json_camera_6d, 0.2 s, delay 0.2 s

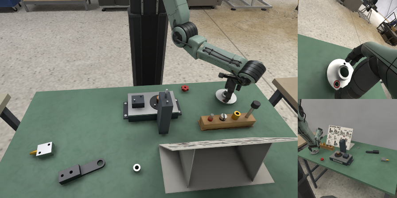R 419 -33 881, -1 68 73, 40 -66 63, 87, tips 19 3 149, 31 109 150, 8 109 150, -13 49 80. Base. Camera 677, 2 -68 -73
{"arm": {"position": [0.419, -0.033, 0.881], "rotation": [-0.915, -0.304, 0.267, 0.404, -0.665, 0.628], "gripper": 0.087, "thumb": [0.019, 0.003, 0.149], "index": [0.031, 0.109, 0.150], "middle": [0.008, 0.109, 0.150], "ring": [-0.013, 0.049, 0.080]}, "base": [0.000, 0.000, 0.000]}

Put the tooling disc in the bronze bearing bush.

{"arm": {"position": [0.433, -0.046, 0.878], "rotation": [-0.925, -0.289, 0.247, 0.380, -0.677, 0.630], "gripper": 0.098, "thumb": [0.019, -0.003, 0.149], "index": [0.031, 0.115, 0.150], "middle": [0.008, 0.115, 0.150], "ring": [-0.013, 0.049, 0.080]}, "base": [0.000, 0.000, 0.000]}
